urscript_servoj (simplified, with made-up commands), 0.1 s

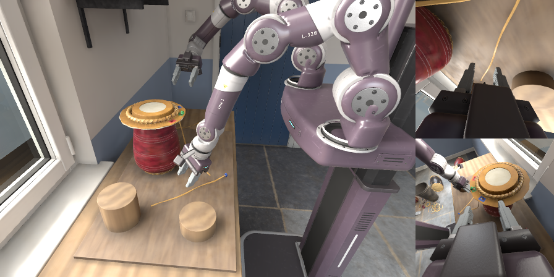R joints 26 33 36 66 -122 -78 46, 518 -206 323, 17 84 -52, 98 -20 -1, 60. L joints -14 22 75 64 -10 -3 -112, 465 87 87, 35 -9 -93, -63 71 -31, 44. Torso joints 803. Base. Camera 358 675 616, 5 -85 -53, -100 -8 2
right: servoj([0.4518, 0.5776, 0.6214, 1.1440, -2.1334, -1.3564, 0.7991])
right: rq_move(92)
left: servoj([-0.2399, 0.3877, 1.3024, 1.1194, -0.1818, -0.0458, -1.9597])
left: rq_move(135)
set_torso([0.803])
set_base([0.000, 0.000, 0.0000])

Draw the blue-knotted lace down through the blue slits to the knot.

right: servoj([0.4523, 0.5762, 0.6219, 1.1453, -2.1339, -1.3577, 0.7980])
left: servoj([-0.1704, 0.6285, 1.0581, 0.9695, -0.1975, 0.2605, -2.1741])
